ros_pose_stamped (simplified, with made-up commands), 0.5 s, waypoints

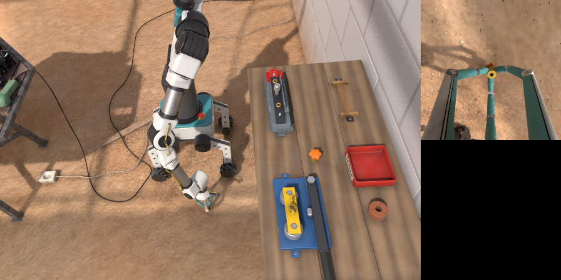R 82 -420 65, 1 0 -100, -75 -67 -1, 16, tips 0 -13 198, 13 8 199, -13 7 199. Base. Camera 294 -1316 1865, -8 60 -80, 99 0 -11
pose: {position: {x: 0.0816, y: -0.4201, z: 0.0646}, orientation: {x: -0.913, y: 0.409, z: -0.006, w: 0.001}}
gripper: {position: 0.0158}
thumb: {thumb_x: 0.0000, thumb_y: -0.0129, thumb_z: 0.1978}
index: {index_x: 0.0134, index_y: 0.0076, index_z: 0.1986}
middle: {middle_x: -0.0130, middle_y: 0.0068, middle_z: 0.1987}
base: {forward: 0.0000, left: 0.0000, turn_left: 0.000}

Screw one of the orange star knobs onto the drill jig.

pose: {position: {x: 0.0829, y: -0.4200, z: 0.1227}, orientation: {x: -0.912, y: 0.410, z: -0.005, w: 0.002}}
gripper: {position: 0.0008}
thumb: {thumb_x: 0.0000, thumb_y: 0.0023, thumb_z: 0.1925}
index: {index_x: -0.0094, index_y: -0.0052, index_z: 0.1888}
middle: {middle_x: 0.0105, middle_y: -0.0038, middle_z: 0.1887}
base: {forward: -0.0001, left: 0.0000, turn_left: 0.000}
